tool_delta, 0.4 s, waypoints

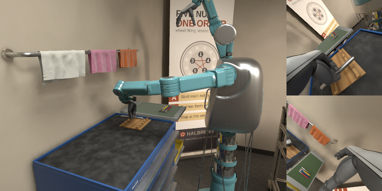R 297 -157 1382, 0 100 0, -89 0 46, 96, tips 15 -12 123, 21 106 124, 4 106 125. L -75 408 1092, 0 100 0, -36 0 -93, 9, tips 16 -34 124, 21 -58 125, 4 -58 126. Base. Camera 1439, 0 24 97, 100 1 0

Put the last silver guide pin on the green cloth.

R500500500 L530389486500500452491t501483494i499512495m500508497 B500500500
